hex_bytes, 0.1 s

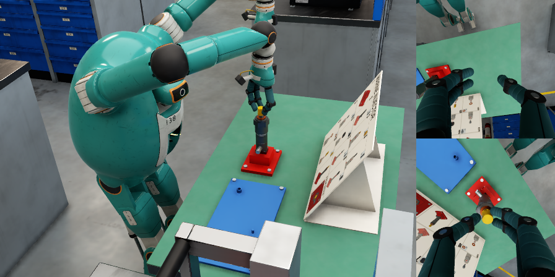R 105 745 1255, -3 100 4, -49 -5 87, 17, tips 0 -17 145, 12 16 146, -12 19 146. L 144 693 1536, 0 100 -1, 57 1 82, 42, tips 0 30 146, 12 -29 147, -12 -30 147. Base. Camera 1849, -4 56 83, 100 7 0

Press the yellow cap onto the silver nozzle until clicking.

800800800800800800D198008008008008008008007EB7FE800800800800800800AA6800800800800800800800800800800800800
